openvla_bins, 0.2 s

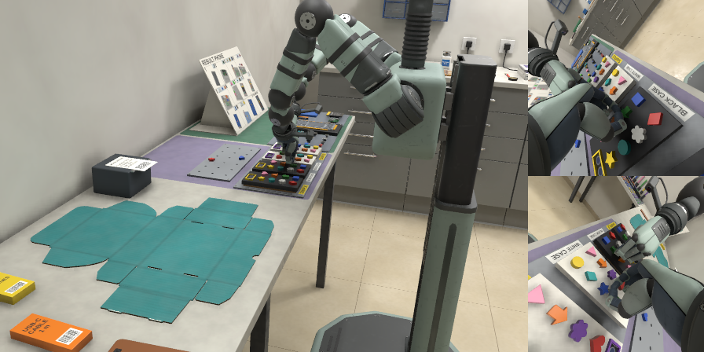R 77 -79 1665, -4 94 35, -28 32 -90, 0, tips 14 33 91, 16 42 92, 6 37 55, -8 35 49. L 80 -37 1574, -3 93 36, -27 34 -90, 0, tips 14 -34 90, 16 -42 91, 5 -37 56, -8 -35 50. Base. Camera 557, 4 -93 -36

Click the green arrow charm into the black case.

129 135 130 128 128 128 2 128 128 128 128 128 128 128 128 128 128 128 129 113 124 131 128 128 128 0 128 128 128 128 128 128 128 128 128 128 128 128 128 128 128
